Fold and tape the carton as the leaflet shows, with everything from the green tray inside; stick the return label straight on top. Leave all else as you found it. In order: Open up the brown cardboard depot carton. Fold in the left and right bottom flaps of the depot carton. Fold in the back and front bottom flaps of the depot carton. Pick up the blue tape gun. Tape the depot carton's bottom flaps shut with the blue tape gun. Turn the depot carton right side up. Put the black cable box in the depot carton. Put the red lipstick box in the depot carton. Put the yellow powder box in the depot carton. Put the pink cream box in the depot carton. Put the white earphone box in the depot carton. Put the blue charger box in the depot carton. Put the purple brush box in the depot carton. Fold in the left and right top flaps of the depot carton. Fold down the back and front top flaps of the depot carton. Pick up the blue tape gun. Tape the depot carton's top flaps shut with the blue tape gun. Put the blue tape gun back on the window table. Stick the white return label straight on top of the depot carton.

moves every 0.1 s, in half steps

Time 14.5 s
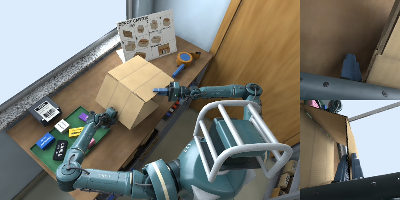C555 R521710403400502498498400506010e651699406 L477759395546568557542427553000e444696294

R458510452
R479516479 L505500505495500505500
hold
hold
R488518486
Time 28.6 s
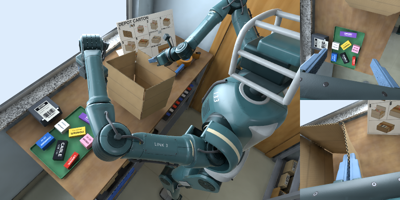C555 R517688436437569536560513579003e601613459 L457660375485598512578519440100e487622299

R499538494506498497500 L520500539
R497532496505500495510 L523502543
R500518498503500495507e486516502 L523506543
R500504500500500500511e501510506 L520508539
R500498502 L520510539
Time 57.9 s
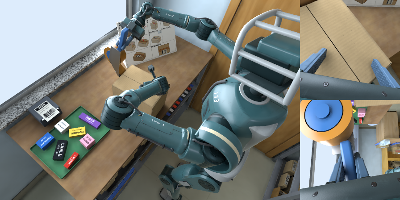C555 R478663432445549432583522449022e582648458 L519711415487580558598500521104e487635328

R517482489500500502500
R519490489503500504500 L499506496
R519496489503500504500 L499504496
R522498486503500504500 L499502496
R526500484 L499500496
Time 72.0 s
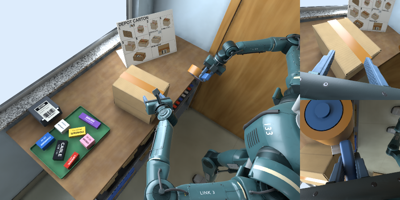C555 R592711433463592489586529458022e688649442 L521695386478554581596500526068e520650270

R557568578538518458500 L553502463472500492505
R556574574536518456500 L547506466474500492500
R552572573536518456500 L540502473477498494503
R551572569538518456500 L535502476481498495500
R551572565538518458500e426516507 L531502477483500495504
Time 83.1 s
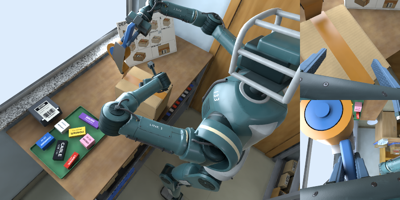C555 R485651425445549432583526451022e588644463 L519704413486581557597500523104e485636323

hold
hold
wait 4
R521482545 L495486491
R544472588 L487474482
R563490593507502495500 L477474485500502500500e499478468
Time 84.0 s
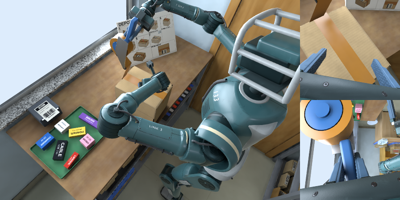C555 R489648434445549433583526450022e592643465 L517701411486581557597500524104e485635320

R572522572514502488500 L469482493
R579552554520504485500 L455490497498502500500
R588574545525504480500 L448496502496502499500
R594582542527504478500 L448498504498504498500
R594582542527506478500 L446498502498504500500
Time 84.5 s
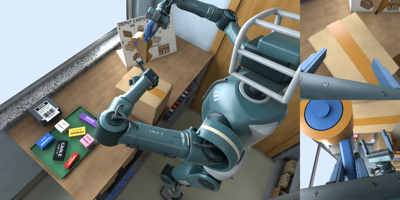C555 R512663450452570447585521451022e611643473 L505698410488582556598500521104e484633312

R593582540527506478500e575498513 L446498502
R592582542527504476500 L446498504498502500500
R588582545530506473500 L445498509498504500500e502496498
R584586548532506473500 L441500513498504498497e501500504
R581588552534506470500 L440502515496504499497
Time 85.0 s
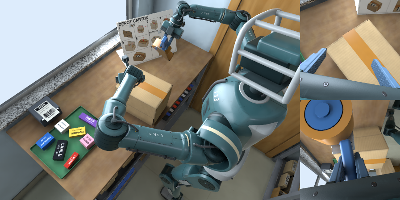C555 R536688463469591472586514451022e629644475 L489698412490583555598500517102e484633310

R578590557536508468500 L438502518496504501500
R576592557538508468500 L436504518498504500500
R575592555538508468500 L434504518498504500500
R573590553538508468500 L434506518496504501500
R571590554538508468500e494512501 L436508518496504501500
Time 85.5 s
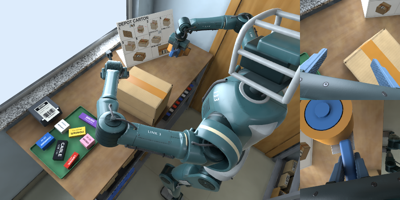C555 R557714478497600507585506448022e634648475 L471699417493585552599500513101e484639316

R569594550538508468500e480514501 L433512514498504500500
R564594547538508468500 L433516510498504500500
R562596545538508468500 L430520507498504500500
R555590540536508470500 L436518508498504500500
R534554525524504482500 L462512504
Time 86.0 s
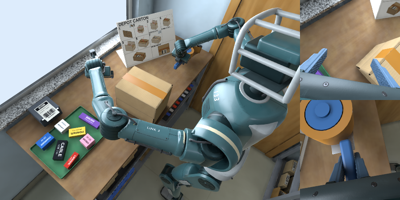C555 R573738491524591535582501443022e626655475 L454703420495586550600500510101e484646325

hold
R502496500 L500498498
hold
R498500500 L500500498499498496500
R498514500 L509502482495488481500
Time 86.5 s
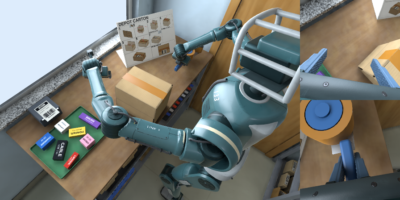C555 R576743493528587540581501442022e625657475 L451704420496587550600499510101e485647326

R500528500 L519502467492476465500
R502532500 L520502460490472459500
R500532500 L524502460489474457500
R500530500 L522502462492474459500
R500526500 L520504462492476461500
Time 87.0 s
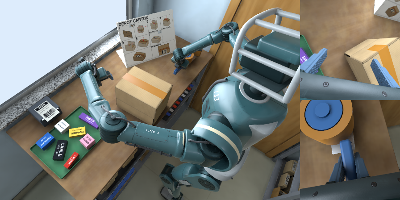C555 R576753493528587540581500442022e622661474 L457705410518588544587465534101e484648321

R500518498 L519504469491478465500
R500512500e484504499 L516504473491482471500
R500508500504500497500 L514504475494484473500
R500508500502500498520 L511506478494484475500
R500506500502500498500 L506504487498490484500
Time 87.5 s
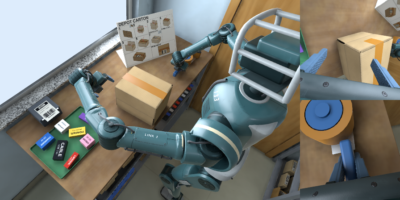C555 R576757493529587540581500442023e620663473 L461706403535583543566446552101e483651317

L503500495
hold
hold
hold
R500496500500500500508 L502500498497498496500
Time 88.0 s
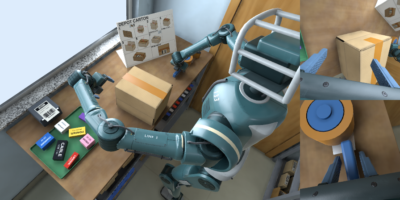C555 R576757493529587541581500442042e619663473 L462706402536582543564444553101e483652317

R500474500 L514506484494486477500
R500448500500500500516 L528512469489472457500
R497438496498500500500 L533514463488466447500
R495440493494500503506 L533512465488466447500e498522464
R479452479480500513500 L532516471488468449500e499520468
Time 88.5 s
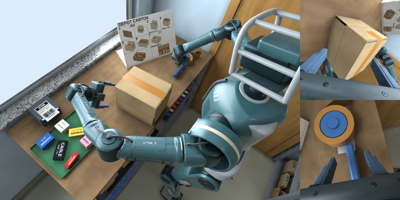C555 R575743491527589537582500442064e624657474 L469709394556567549520432571101e482656310

R462464463465500524505 L531516479491470453500
R452472451454500529500 L530516483491472457500
R444472442447498535505 L530516485489474457500
R442472440445498537500 L528518487489474457500
R440470439445498537505 L528518487492474459500
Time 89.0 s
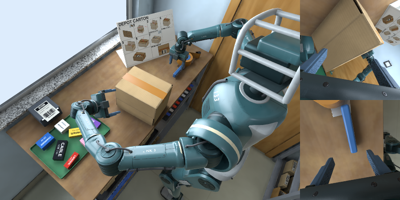C555 R560734476497600492583498444078e633655475 L478714390565546560472441576101e483663301

R440468439445498537500 L528518487492474459500
R440468439443500537505 L526518488492474459500
R440476441443500537500e496522499 L527522492492476461500
R442488442445498537505e487534496 L530526497492476463500
R442500442445498537500 L529530502492478463500
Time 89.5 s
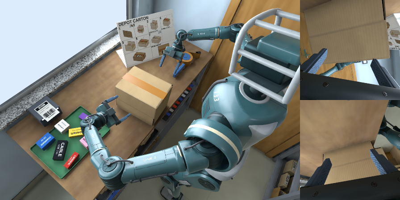C555 R544727460467576444585497447089e633661474 L486720388563526573435465568101e486671292

R444510442443498537505 L529534506492478465500
R445514444445500537500 L531536507491478467500
R447514446445500537506 L529536506491478467500
R447512447445500537500 L529536506493478467500
R452510451449500534500 L527534506493480469500
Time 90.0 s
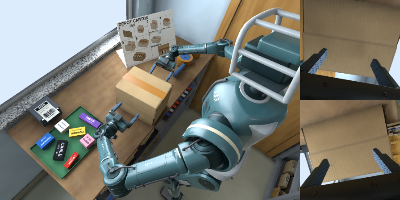C555 R529731445451522416586499449100e621683467 L494731389553513584416495554101e490679288

R471506470469500523500 L517522503497488480500
R493502491491500507500
L502500500500500500500
hold
R498500498 L500500502
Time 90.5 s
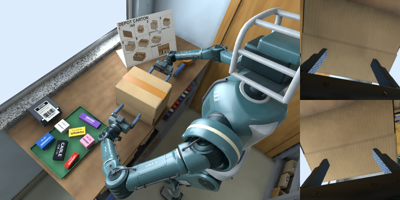C555 R527731442450512414586500449100e616689463 L495732390550511586414500551101e492682287

R492500487 L504500512500502500500
R486500476500502500500 L509500521
R484502472 L512500522500502500500
R484500472500502500500 L512498522500502500500
R484500472500502500500 L512500522500502500500
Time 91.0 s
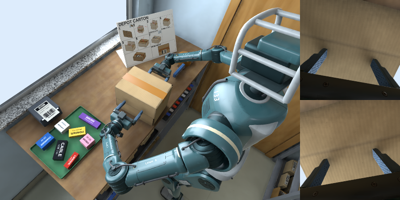C555 R523731436448512415585500448100e616690462 L498732395552511585415500552101e491683291

R486500474500502500500 L512500522500502500500
R489500483500502500500 L510500515
L512500514500502500500
hold
hold
R489480483503500508500 L512480514505502507500
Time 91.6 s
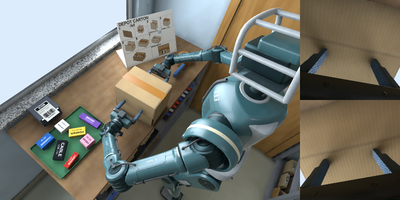C555 R523731435447512416585500447100e616690462 L497732396552511585415500553101e491683293

R487460482507500517500 L510460513512502514500
R487448482515500532500 L510448513522502527500
R487446482521498545500 L510448513532504538500
R485448484524498551500 L510448515537504543500
R485452482524498553500 L510450513537504545500e499496494
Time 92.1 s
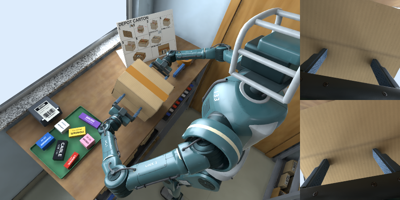C555 R521719435444508417579535450100e621689464 L496721396551507586421465550101e491681287

R487460482524496553500 L510460513537506545500
R487472482524496551500 L510472513537506545500
R487484482526496551500 L508486513535506545500
R487494482528496550500 L508492513535506545500
R487504482528496550500 L508504513533506545500
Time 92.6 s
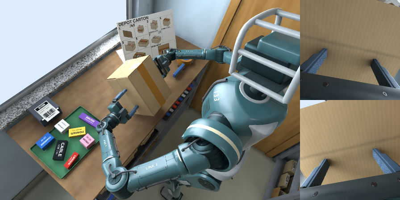C555 R520713435444502417552579467100e621692462 L495715396553501585448421533101e492683287

R487514482530496548500 L508512513534504547500
R489524481530498548500 L508524513532502548500
R489530481530498548500 L508530513532502548500
R489532481532498548500 L506530513532502548500
R489526481532498548500 L506526513534502547500
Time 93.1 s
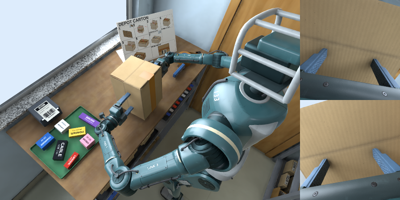C555 R519720435444500417510599493100e618697458 L493721396555500584490401507101e495690290

R489508481532498548500 L506506513532502548500
R489486481532498548500 L506484513532500548500
R489480479534496547500 L508478513532502548500e498498502
R489484479534496547500 L506482513532504548500e497498507
R489490481535494545500 L504488514530504550500
